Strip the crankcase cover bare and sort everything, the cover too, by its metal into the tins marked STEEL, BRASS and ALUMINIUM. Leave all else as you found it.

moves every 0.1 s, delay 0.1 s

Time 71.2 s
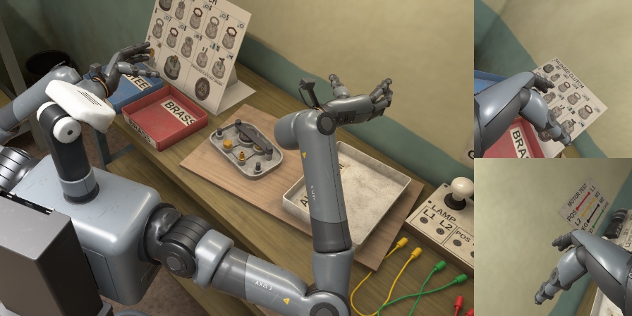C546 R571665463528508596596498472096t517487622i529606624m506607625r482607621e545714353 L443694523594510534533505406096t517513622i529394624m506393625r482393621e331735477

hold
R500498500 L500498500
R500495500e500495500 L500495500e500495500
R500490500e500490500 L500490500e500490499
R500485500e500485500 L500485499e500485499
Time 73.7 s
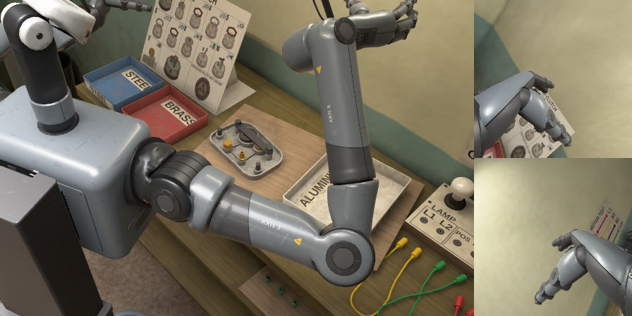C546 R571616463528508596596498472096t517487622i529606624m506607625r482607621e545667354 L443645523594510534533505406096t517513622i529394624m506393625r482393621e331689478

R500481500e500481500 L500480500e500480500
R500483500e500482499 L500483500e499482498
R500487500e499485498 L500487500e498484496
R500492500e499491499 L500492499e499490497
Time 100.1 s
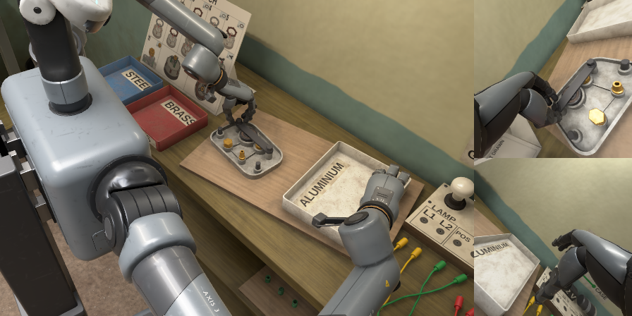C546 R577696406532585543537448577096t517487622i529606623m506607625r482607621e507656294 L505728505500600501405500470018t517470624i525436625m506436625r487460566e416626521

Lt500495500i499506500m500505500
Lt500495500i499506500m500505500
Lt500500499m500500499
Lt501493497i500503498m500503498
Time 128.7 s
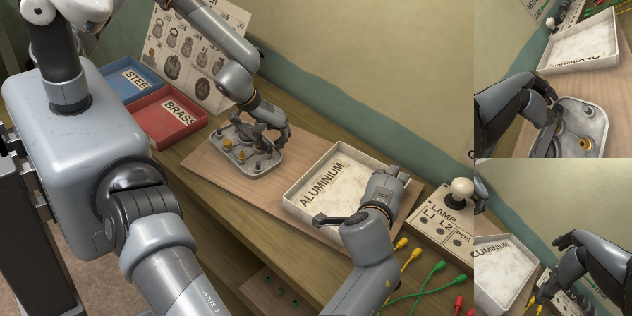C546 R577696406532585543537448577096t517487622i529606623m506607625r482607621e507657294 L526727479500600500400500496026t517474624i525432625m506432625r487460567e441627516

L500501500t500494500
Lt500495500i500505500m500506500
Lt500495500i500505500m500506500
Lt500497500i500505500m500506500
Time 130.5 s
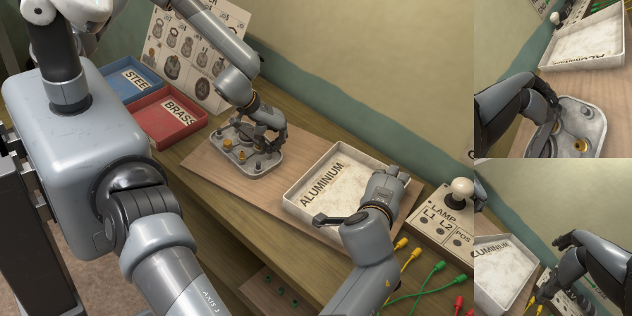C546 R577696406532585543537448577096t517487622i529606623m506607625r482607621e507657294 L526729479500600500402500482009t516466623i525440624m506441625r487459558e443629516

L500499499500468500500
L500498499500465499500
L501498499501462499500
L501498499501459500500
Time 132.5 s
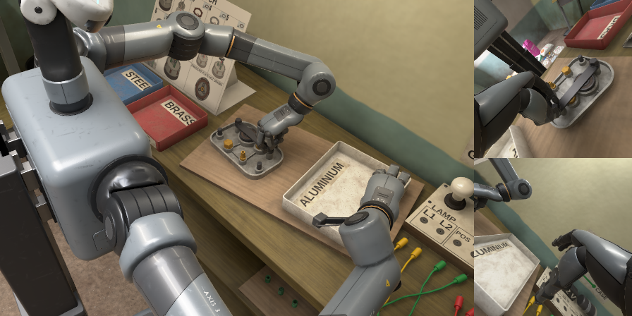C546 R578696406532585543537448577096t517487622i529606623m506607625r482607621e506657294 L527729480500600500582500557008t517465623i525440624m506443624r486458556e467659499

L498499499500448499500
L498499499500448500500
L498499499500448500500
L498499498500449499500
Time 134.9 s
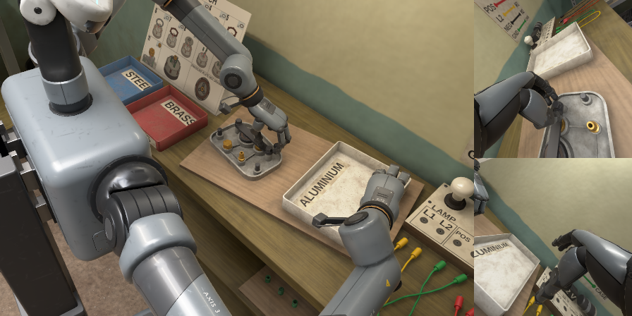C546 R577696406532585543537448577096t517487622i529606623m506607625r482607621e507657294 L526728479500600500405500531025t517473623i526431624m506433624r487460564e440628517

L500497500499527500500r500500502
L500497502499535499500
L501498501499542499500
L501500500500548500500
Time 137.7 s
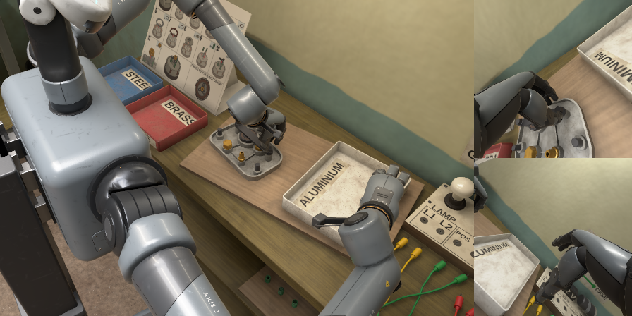C546 R577696406532585543537448577096t517487622i529606623m506607625r482607621e506657294 L526727479500600501431500428024t517474623i525433624m506433624r487460566e456621505

L500500501499535500500
L500500500499532500500e484492507
L500500500499529500500
L500501501499524500500
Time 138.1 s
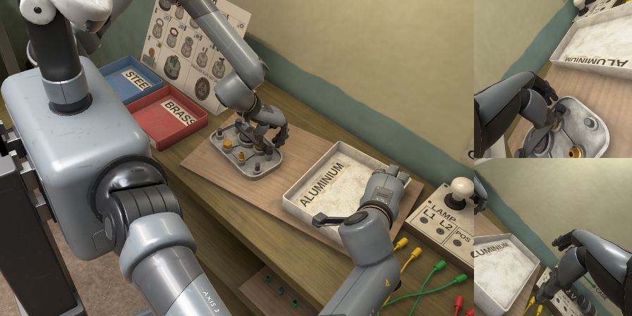C546 R577696406532585543537448577096t517487622i529606623m506607625r482607621e507657294 L526727479500600500404500473024t516474623i525433624m506433624r487460566e449618509

L500503501500518500500
L500503501500511500500t500495500i500504500m500504500
hold
Li500504500m500504500
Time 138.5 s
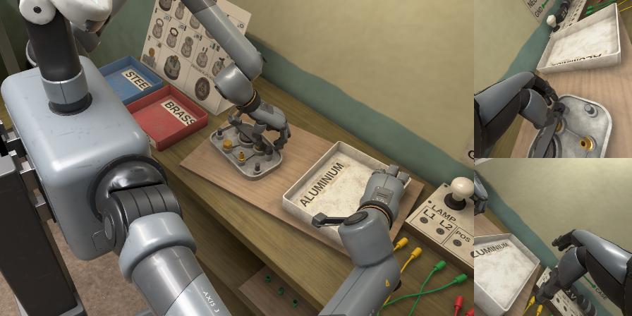C546 R577696406532585543537448577096t517487622i529606623m506607625r482607621e506657294 L526728479500600501400500496022t516473623i525434624m506434624r487460566e448617508

Lt500496500i500504500m500504500
Lt500496500i500504500m500504500
Lt500496500i500504500m500504500
Lt501501500i500499500m500504501
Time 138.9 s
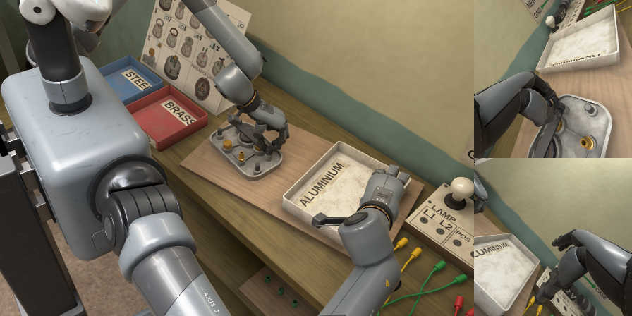C546 R577696406532585543537448577096t517487622i529606623m506607625r482607621e506657294 L526728479500600500400500496012t516468624i525438625m506440624r487460566e448617508

Lm500504501
Lm500505500
Lm500506500
Lt500493498i500504499m500502498
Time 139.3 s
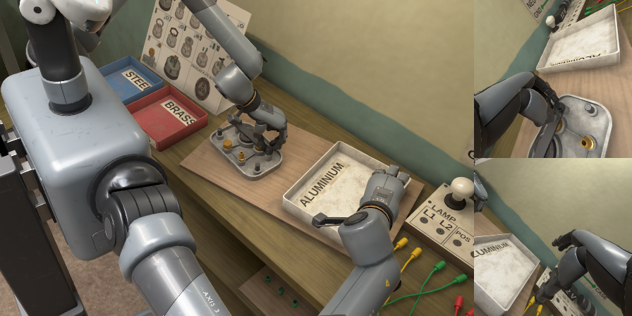C546 R577696406532585543537448577096t517487622i529606623m506607625r482607621e506657294 L526728479500600500400500496011t517469624i525437625m506445625r487460566e449617508

Lt501486496i499507498m500503497r500500497
Lt501483495i499509498m500504497
Lm500504498r500500497
Lt503486496i499509497r500500497
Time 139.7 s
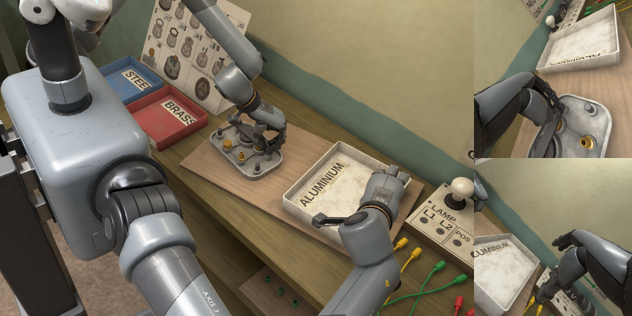C546 R577696406532585543537448577096t517487622i529606623m506607625r482607621e506657294 L526728479500600500400500496004t515465623i525438625m506450622r487460564e448617508

Li499510497r500500497
Lm500501500r500500497
Lt504486496r500500497
hold
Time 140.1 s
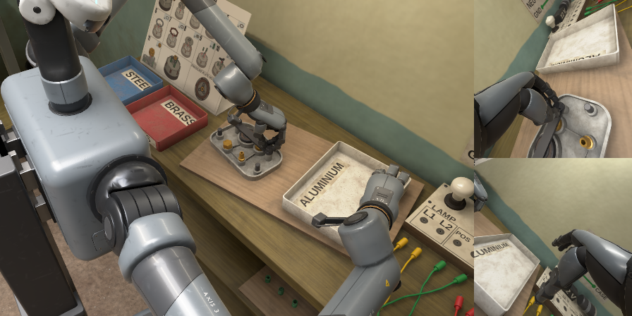C546 R577696406532585543537448577096t517487622i529606623m506607625r482607621e506657294 L526728479500600500400500496003t515464623i525439625m506452621r487460561e448617508

L500500500500496500500r500499498
L500500500500490500500
L500500500500483500500t504489496r500499499
L500500500500476500500t504490497i499509497m500499500r500499499
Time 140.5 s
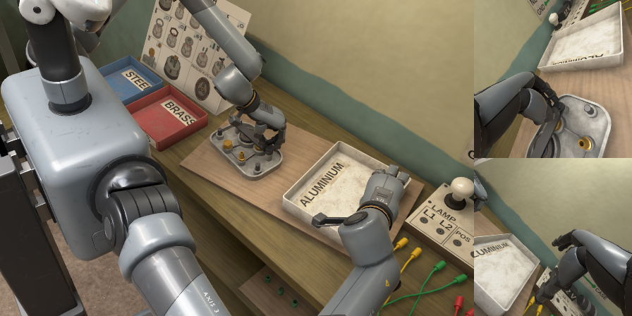C546 R577696406532585543537448577096t517487622i529606623m506607625r482607621e506657294 L526728479500600500401500485003t515464623i525438625m506452622r487459558e448619510

L500500500500470499500t504492498i499508498m500498501r500499499e511506496
L500499499501467499500t504490497i499508497m500499500r500499499
L501499499501464500500t504488496i499509497m500501500
L501500499501460500500t505486495m500502499
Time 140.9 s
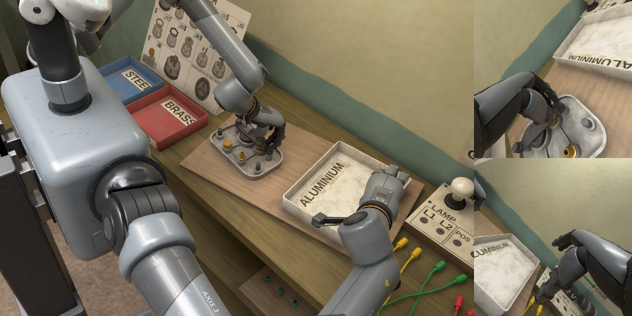C546 R577696406532585543537448577096t517487622i529606623m506607625r482607621e507657294 L525728479500600500414500448004t516465623i525439625m506451622r486458557e452621508

L501499499501456500500t505485495i499510497
L501499499500453500500
L501499499500450500500
L501499499501448500500i499512496m500501500
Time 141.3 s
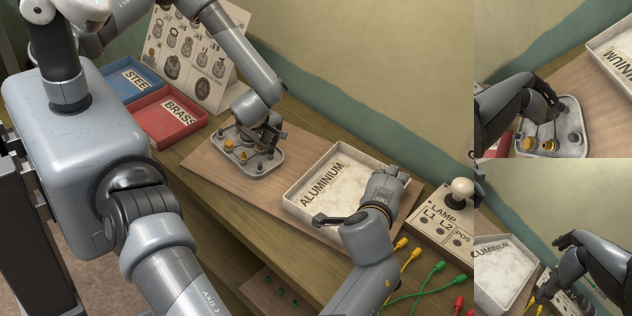C546 R577696406532585542537448577096t517487622i529606623m506607625r482607621e507657294 L525728479500600500464500407003t516464623i525438625m506452621r486457556e463627502

L501499499501448500500
L501499499500448500500
L501499500500448499500
L500499500501449499500
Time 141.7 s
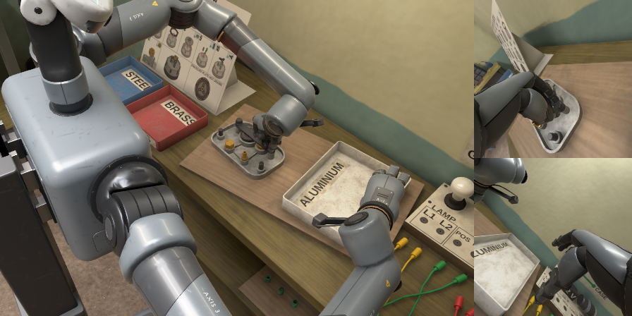C546 R578696405532585542537448577096t517487622i529606623m506607625r482607621e506657294 L526728478500600499550500413002t516464623i525438625m506453621r486457556e473641493

L500499500501449500500
L500499500500449500500
L500499500500449499500
L500499501500449499500
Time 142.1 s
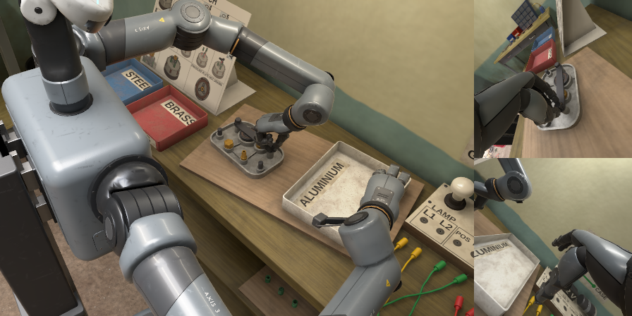C546 R578696406532585542537448577096t517487622i529606623m506607625r482607621e506657294 L526728478500600500597500474002t516464623i525438625m506453621r486457556e474651491

L500499501500448499500
R499499500 L500499501500448499500
L499499501500449499500e480507523
L499499501501449499500
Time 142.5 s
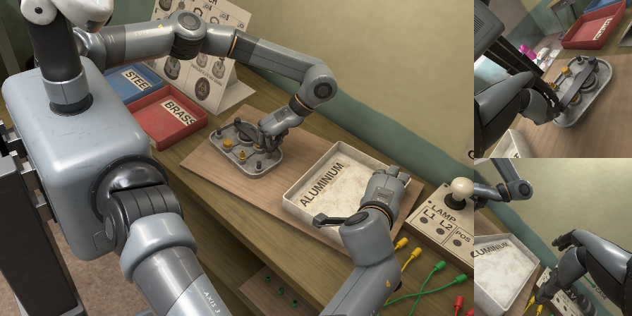C546 R578696406532585543537448577096t517487622i529606623m506607625r482607621e506657294 L527728478500600500586500551002t516464623i525438625m506453621r486457556e468657497

L499499501500448499500
L499499500500448499500
L498499500500448499500
L498499500500448499500
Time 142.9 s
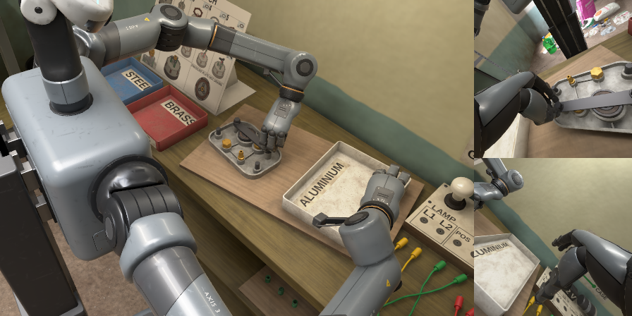C546 R578696406532585543537448577096t517487622i529606623m506607625r482607621e506657294 L527728479499600501534500594002t516464623i525438625m506453621r486457556e457659507

L498499499500448498500
L498500498500448498500
L499500498500449499500
L499500498500450499500e477469510
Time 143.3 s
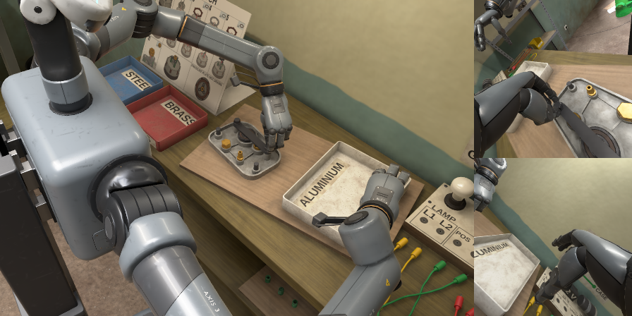C546 R577696406532585543537448577096t517487622i529606623m506607625r482607621e507657294 L526728480499600501456499590002t516464623i525439625m506453621r486457556e438657518

Re500500500 L499500498501455499500e491456505
L499500497501463499500
L499500497500474499500t503492498i499507498e514453492
L499500497500486499500t500499500i500501500e518460489
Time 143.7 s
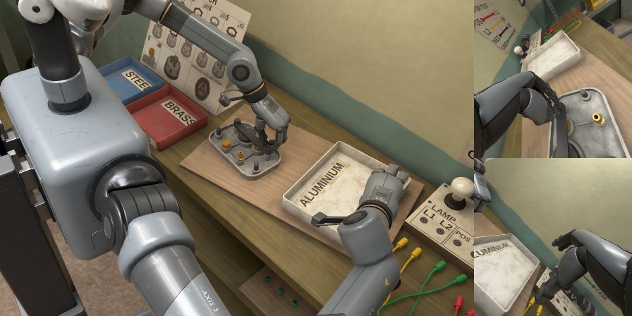C546 R577696406532585543536448577096t517487622i529606623m506607625r482607621e507657294 L526728480499600500408499539002t516465623i525439625m506453621r486457556e435636520

L499500500501494500500t500501500i500499500m500499500e514472490
Lt501501500i500498500m500498500
L499501500500500500500t501501500i500497500m500497501
Lt501502500i500497500m500496501
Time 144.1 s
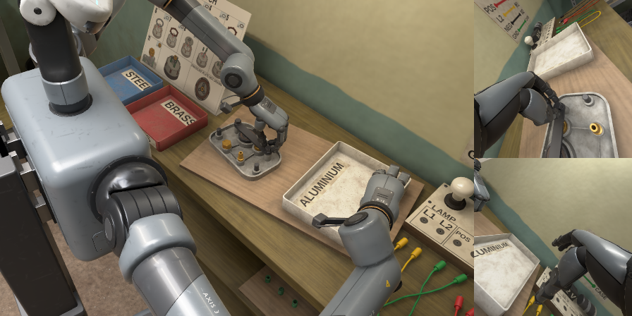C546 R577696405532585543537448577096t517487622i529606623m506607625r482607621e506657294 L526728479500600500405500530006t515467624i525437625m506452621r486457556e439629517

Lt501508500i501493500m500486502r500501503
Lt501507500i500496500m500485502r500501505
R500500500 Lt500504500i500499500m500488502r500501505
Lm500494501r500501506
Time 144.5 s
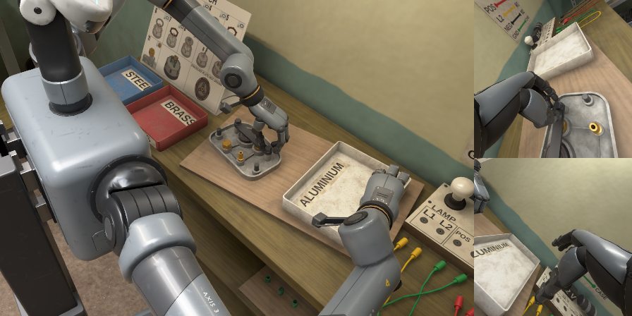C546 R577696406532585543537448577096t517487622i529606623m506607625r482607621e506657294 L526728480500600500405500530023t517474624i525431625m506437624r487458560e439629517

Lr500501505
L500500500500503500500r500501504
L501499499500509500500m500499500
L501497499500520500500
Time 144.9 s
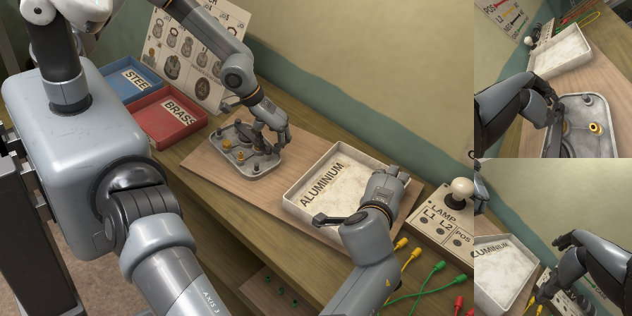C546 R577696406532585543537448577096t517487622i529606623m506607625r482607621e507657294 L526728479500600500405500532024t516474624i525433625m506434624r487460566e438630517

L500496499499530500500
R500500500 L500497500499538499500
L501499499499544499500
L501500499500549499500
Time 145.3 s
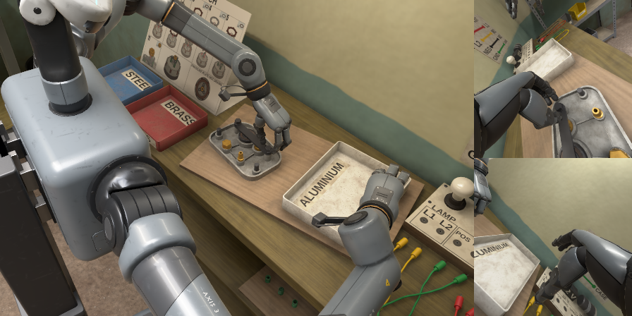C546 R577696406532585542537448577096t517487622i529606623m506607625r482607621e507657294 L526727480500600500432500574024t516474624i525433625m506433624r487460566e436649520

L500500499500552500500
L500500500500553500500
L500499501500553500500
L500500501501553500500
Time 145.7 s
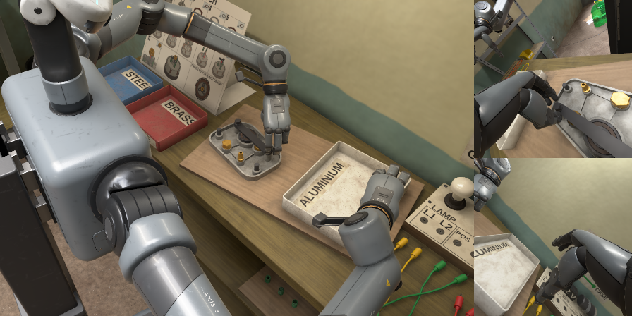C546 R578696406532585542537448577096t517487622i529606623m506607625r482607621e507657294 L526727479500600499494501600024t516474624i525433625m506433624r487460566e447655515

L500500501501553501500
L501500501502553501500
L501500501502553500500
L500499501502553500500
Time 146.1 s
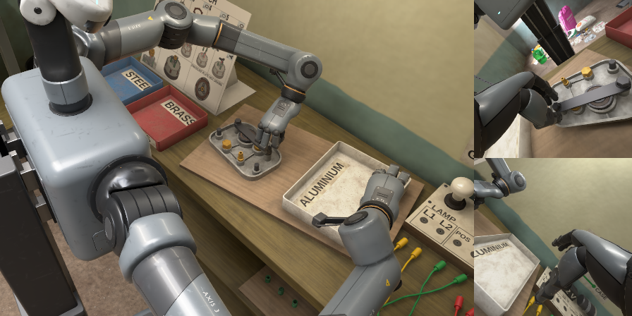C546 R578696406532585542537448577096t517487622i529606623m506607625r482607621e507657294 L526727479501600499575501567024t516474624i525433625m506433624r487460566e468655499

L500499502502553500500
L500499503502553500500
L500499502501553500500e511477488
L501500502501553500500
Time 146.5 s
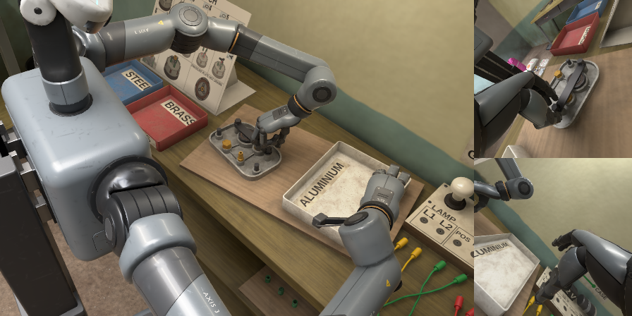C546 R577696406532585543537448577096t517487622i529606623m506607625r482607621e506657294 L526727479500600499600500493024t516474624i525433625m506433624r487460566e474648491

L500500501501552500500
L500500501501552500500
L500499501501552500500
L499499501500552501500
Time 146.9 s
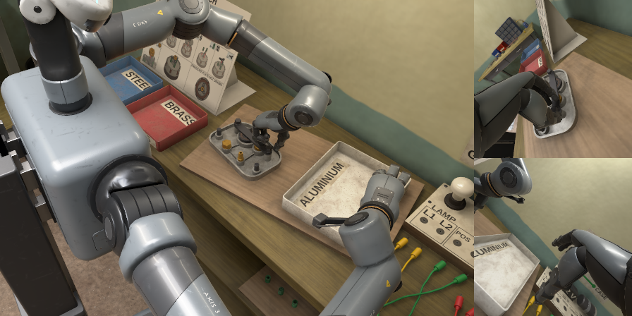C546 R578696406532585543537448577096t517487622i529606623m506607625r482607621e506657294 L526727479500600500564499423024t516474624i525433625m506433624r487460566e473637492

L499500500500552501500
L500500500500552501500
L500500500500551501500
L499500501499550500500t500499500
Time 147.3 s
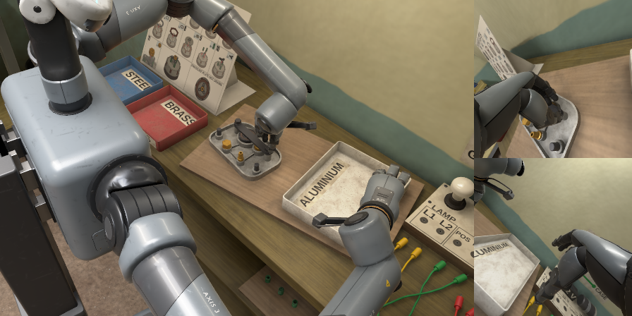C546 R577696406532585543537448577096t517487622i529606623m506607625r482607621e506657294 L526727479500600500499500400025t517474624i525433625m506433624r487460566e468628496

L498500501499548500500
L498501501500545500500e475484515
L499501501499541500500
L500500501499537501500
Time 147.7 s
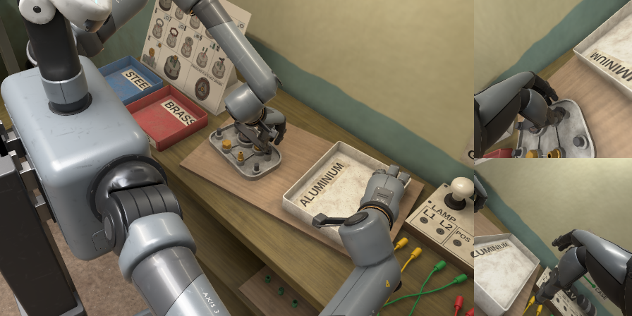C546 R577696406532585543537448577096t517487622i529606623m506607625r482607621e506657294 L526727479500600501432500427025t517474624i525433625m506433624r487460566e458621503

L500500501500533501500
L500501501499530500500
L500501501499527500500
L500502501499522500500
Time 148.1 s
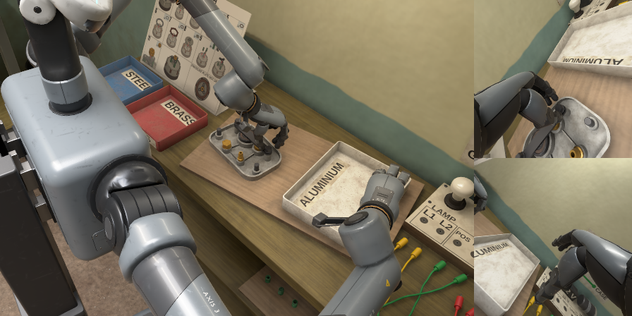C546 R577696406532585543537448577096t517487622i529606623m506607625r482607621e506657294 L526727479500600501404500471024t517473624i525433625m506433624r487460566e450618508

L500503501499516500500t500497500i500505499m500503500
L500502500500508500500t500495500i499507499m500505500
Lt500495500
Lt500495500i500504500m500505500
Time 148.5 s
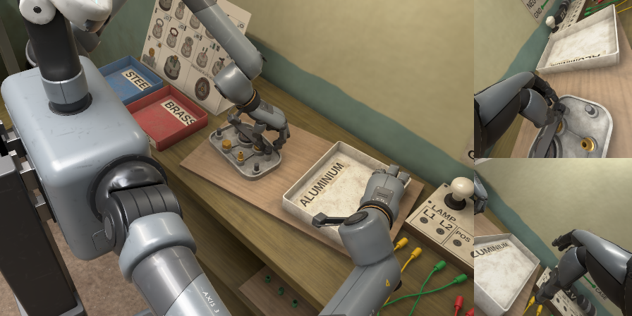C546 R577696406532585543537448577096t517487622i529606623m506607625r482607621e506657294 L526728479500600500400500496016t517470624i525438624m506437625r487460566e449616508

L500500501t500500499i500504500m500505500
Li500504500m500505500
Lt500501500i500499500m500505500
Lm500505500
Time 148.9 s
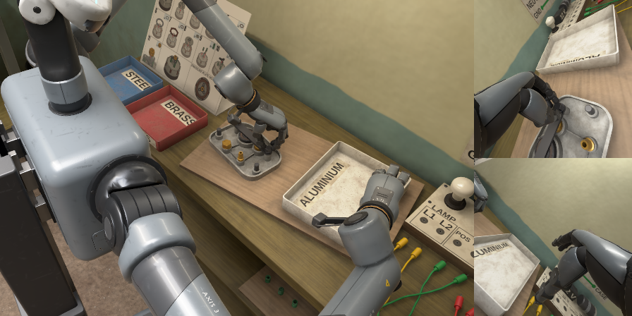C546 R577696406532585543537448577096t517487622i529606623m506607625r482607621e506657294 L526728479500600500400500496012t517470623i525441625m506442625r487460566e449616508

Lm500505500
Lt501496499i500503499m500501499
Lt501489497i499507498m500503498r500500498
Lt502484496i499509498m500505497r500500497
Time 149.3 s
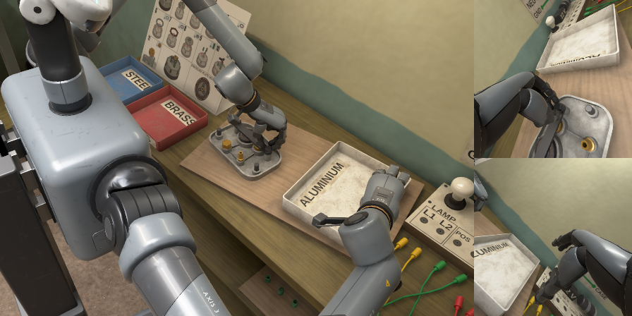C546 R577696406532585543537448577096t517487622i529606623m506607625r482607621e506657294 L526728479500600500400500496009t517469624i525440624m506447624r487460566e449616508

Lt501484495i499509497r500500497
Lr500500497
Lt503486496i499511497m500502500r500500497
Lm500501500r500500497
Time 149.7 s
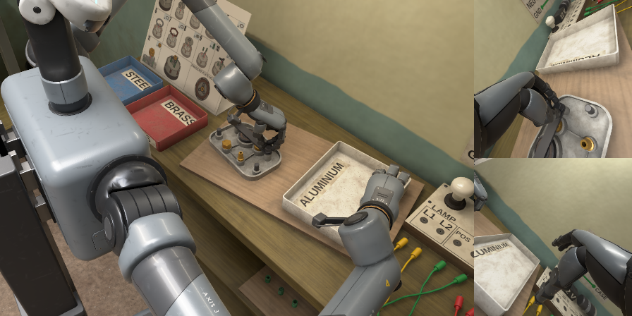C546 R577696406532585543537448577096t517487622i529606623m506607625r482607621e506657294 L526728479500600500400500496003t515466623i525441625m506452622r487460562e449616508

Lr500500497
L500500500500499500500
L500500500500494500500r500499498
L499500500500487500500e500505502
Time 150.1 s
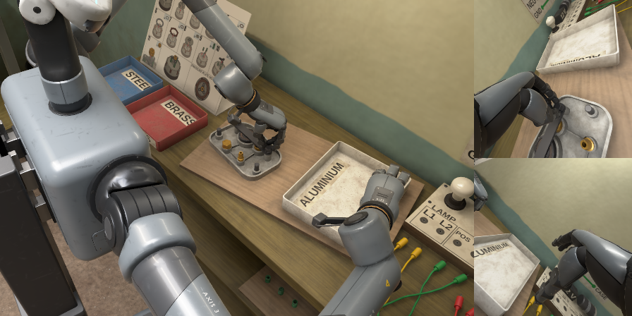C546 R577696406532585543537448577096t517487622i529606623m506607625r482607621e506657294 L526728479500600500400500494003t515467623i525441625m506453622r487460559e449617508

L499500500500479500500
L499500500500473500500t504486496i499511496r500499498
L500499500500469500500
L500500500501466500500
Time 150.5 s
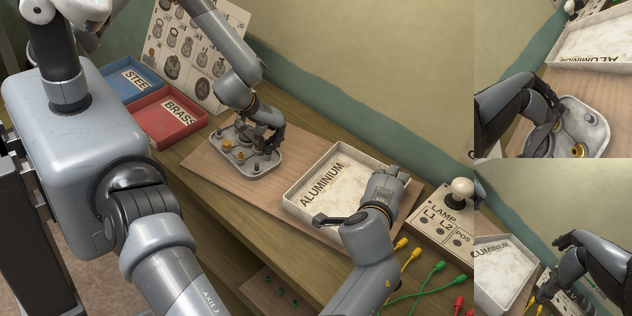C546 R577696406532585543537448577096t517487622i529606623m506607625r482607621e506657294 L525728479500600500406500466003t515467623i525441625m506453622r487459558e450619509

L500500500501462499500e523507487
L500499499501459499500
L500499499501455500500
L500500499500452500500
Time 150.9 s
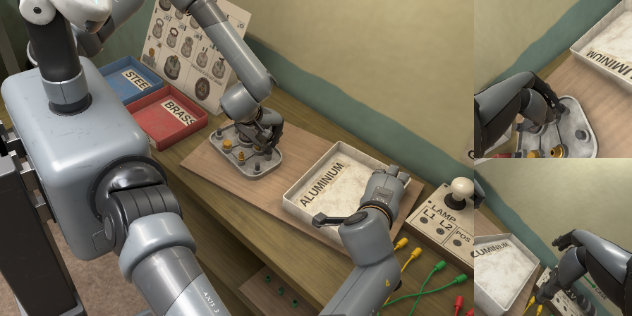C546 R577696406532585543537448577096t517487622i529606623m506607625r482607621e507657294 L525728479500600500446500416003t515467623i525441625m506453622r487458556e461625502

L500499499500450500500
L501499498500448500500
L501499498501448500500
L501499498501449500500
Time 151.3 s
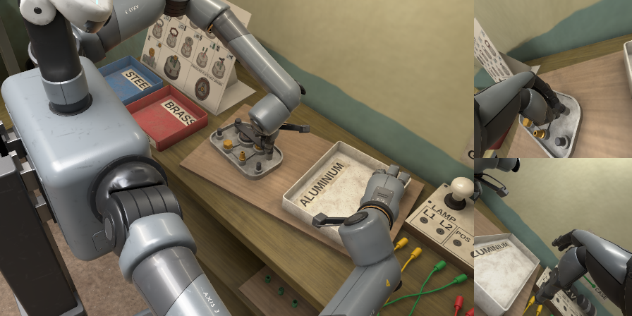C546 R577696406532585542537448577096t517487622i529606623m506607625r482607621e507657294 L525728478500600500511500401003t515466623i525441625m506453622r487458556e469632497

L501499498500449499500t505486496r500499500
L501499498500448499500
L501499499500448499500
L501499499500449499500
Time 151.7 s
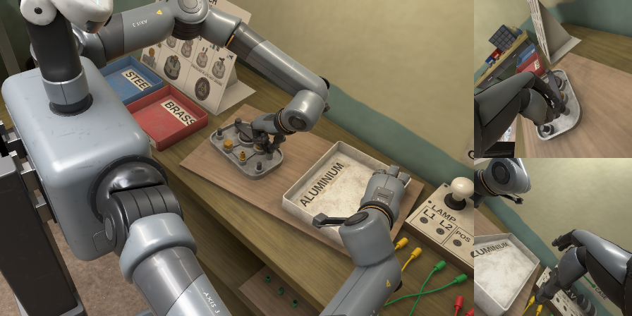C546 R578696406532585542537448577096t517487622i529606623m506607625r482607621e506657294 L525728478500600500578500438003t516466623i525440625m506453622r486457556e474643492

L501499500500449499500
L500499500500449500500
L500499500500448500500
L500500501500448499500e484510519
